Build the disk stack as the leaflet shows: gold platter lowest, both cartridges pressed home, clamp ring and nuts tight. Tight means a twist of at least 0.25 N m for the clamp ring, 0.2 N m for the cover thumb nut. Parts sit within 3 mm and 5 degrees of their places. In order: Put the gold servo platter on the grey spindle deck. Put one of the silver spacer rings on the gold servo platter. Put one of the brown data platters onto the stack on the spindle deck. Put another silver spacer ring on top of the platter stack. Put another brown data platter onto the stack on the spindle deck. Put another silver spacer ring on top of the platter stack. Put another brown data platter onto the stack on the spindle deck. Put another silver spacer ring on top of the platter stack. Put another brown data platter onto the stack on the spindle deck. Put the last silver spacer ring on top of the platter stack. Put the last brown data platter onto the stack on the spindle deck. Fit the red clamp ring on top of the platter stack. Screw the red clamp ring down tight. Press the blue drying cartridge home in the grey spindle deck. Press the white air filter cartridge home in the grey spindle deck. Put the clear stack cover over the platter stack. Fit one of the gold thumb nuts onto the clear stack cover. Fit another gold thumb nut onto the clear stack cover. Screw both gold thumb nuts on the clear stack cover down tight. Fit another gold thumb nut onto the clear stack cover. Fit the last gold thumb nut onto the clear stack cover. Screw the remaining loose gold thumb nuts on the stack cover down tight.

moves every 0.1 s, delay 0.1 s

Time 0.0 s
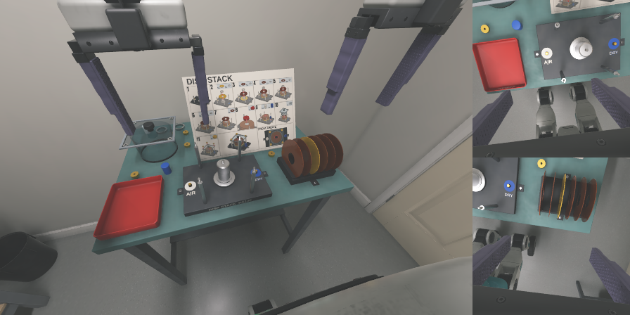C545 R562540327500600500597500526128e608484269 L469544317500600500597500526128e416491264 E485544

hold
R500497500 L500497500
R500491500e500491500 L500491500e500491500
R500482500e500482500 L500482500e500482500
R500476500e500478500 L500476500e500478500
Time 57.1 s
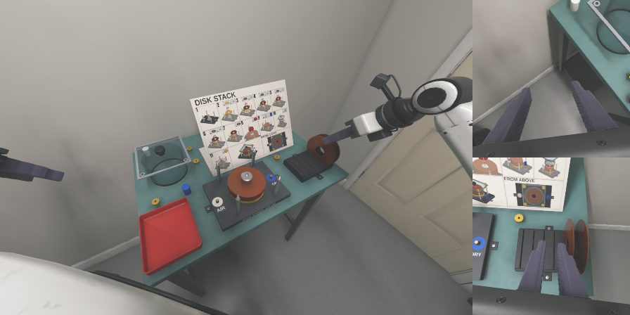C545 R580588358477582553593501538018e613566257 L375584316499591542600500501065e370563223 E515545

hold
hold
hold
L500501499
L499502497499500499500
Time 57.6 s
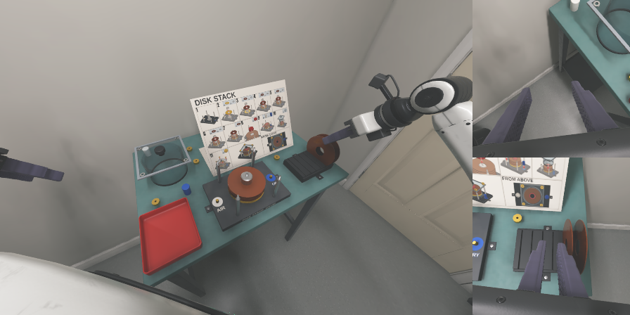C545 R581588359478582553593500537018e613565257 L375584316499591542600500501065e370563223 E515545

L497504495498500499500
L494505492496499499500e499492494
L493506489495499498500e499489491
L492507487495499497500e499487490
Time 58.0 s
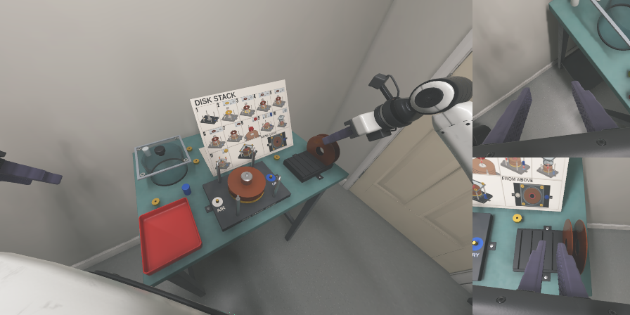C545 R581588359478582553593500537018e613566257 L373586313501592539600499502065e369560221 E515545

L490508484494498497500e499486489
L488508482493497497500e499483489
L486506480493497496500e500480487
L485505479493497496500e500477488
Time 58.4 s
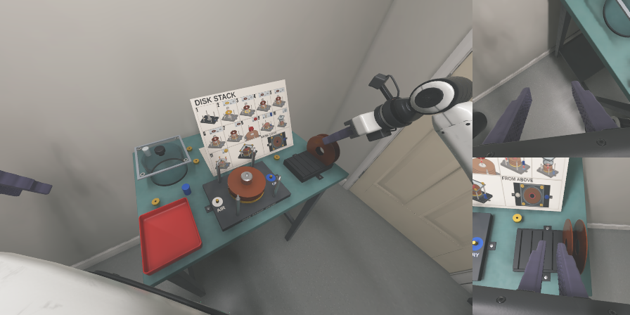C545 R581588359478582553593500537018e613565257 L368590306504595530600494505065e369553215 E515545

L484503478492496496500e500475488
L483500477492496497500e500471491
L482496477493496497500e501469491
Re499501501 L482493478493495497500e502468493
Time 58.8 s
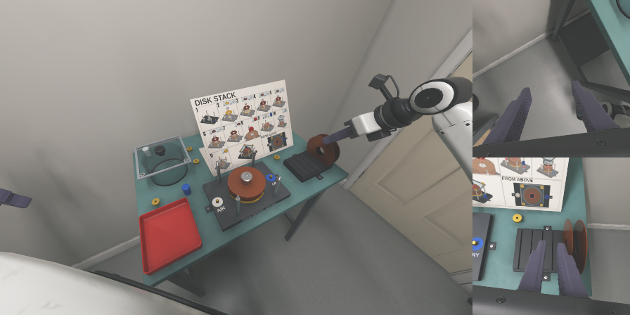C545 R581588359478582553593500537018e613566257 L362590297508598520599489511065e369544212 E515545

L481490480494494498500e503466495
L480486482495494499500e504464497
L481483485495495499500e505462500
L482480489496495500500e506461504
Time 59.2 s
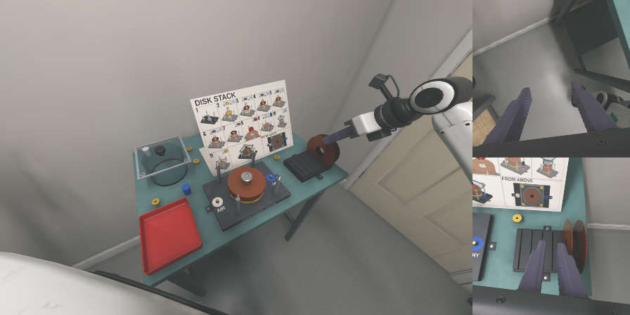C545 R581588359478582553593500537018e613566258 L353585287511599511597487521065e371525210 E515545

L482478492497496501500e507463506
L483476496497496502500e507466509
L485475500498496502500e508466512
L487475503499497502500e509467514
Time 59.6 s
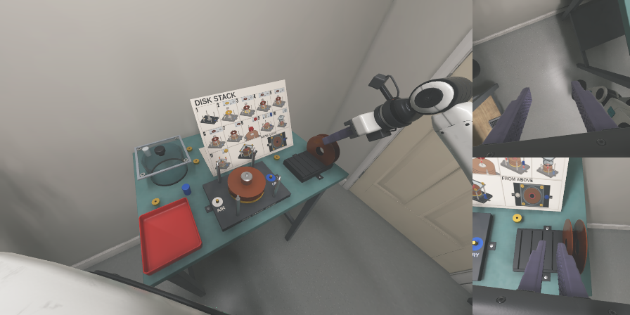C545 R581588359478582553593500537018e613566258 L345575285509599507595490528065e374510214 E515545

L488475506499498503500e509469516
L490476509499498504500e509472517
L492478511500499503500e509475517
L493479513500500503500e509479517
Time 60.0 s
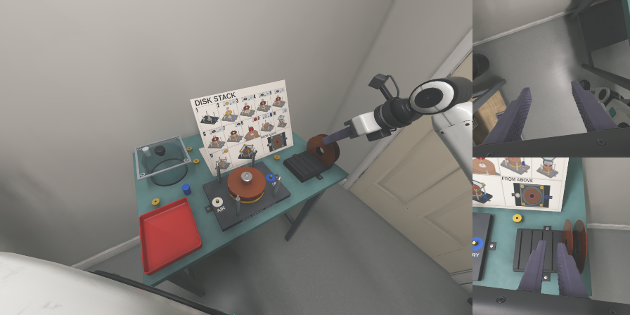C545 R581588359478582553593500537018e613566258 L341566287505600506595494531065e377500219 E515545

L495481514500500503500e508482517
L497484514500500503500e508485516
L497486513501500503500e507487514
L498489511e506489512
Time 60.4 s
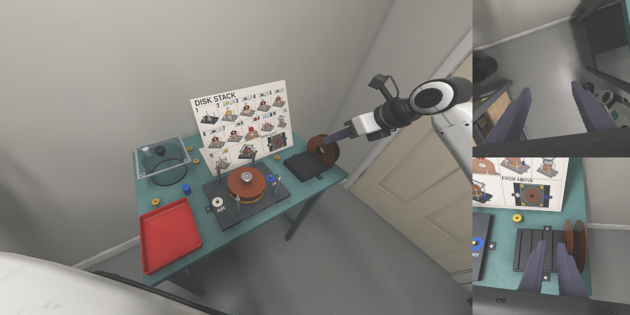C545 R581588359478582553593500537018e613566257 L339556294500600506595498531065e381490229 E515545

L499491509501501501500e505492510
L500494507500501501500e503495507
L500496505e502497504
hold
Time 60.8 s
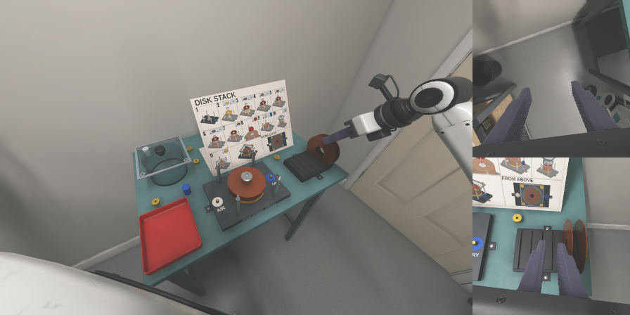C545 R581588359478582553593500537018e613566257 L338553297498600506595500530065e383488232 E515545

hold
hold
B497500496
B488500484
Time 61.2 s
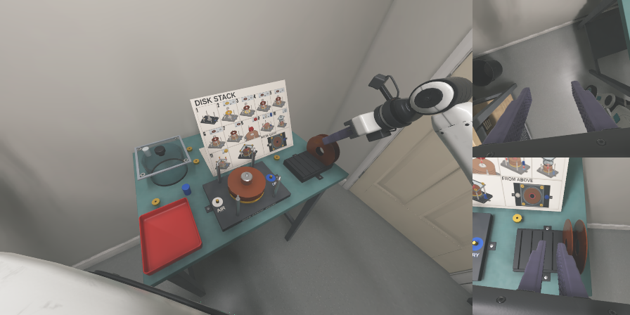C545 R581588359478582553593500537018e613566257 L338553298498600506595500530065e383488232 E515545

B477501469
R501498497 L500499498 B466501455
L500499499 B458502443
R501500499 B452503435
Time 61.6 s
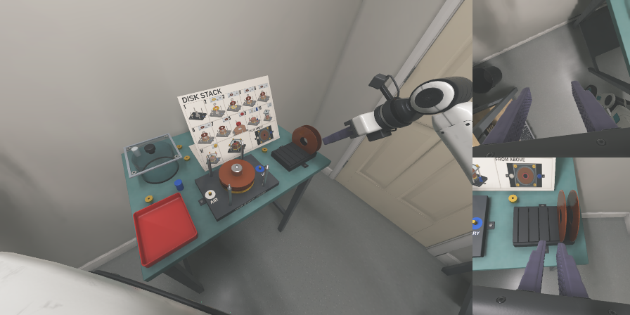C545 R581588358478582553593500537018e613566257 L338553298498600506595500530065e383488232 E515545

R501500499500501500500 L500500501 B449503431
B448503430
L500500500 B451503433
B456503440
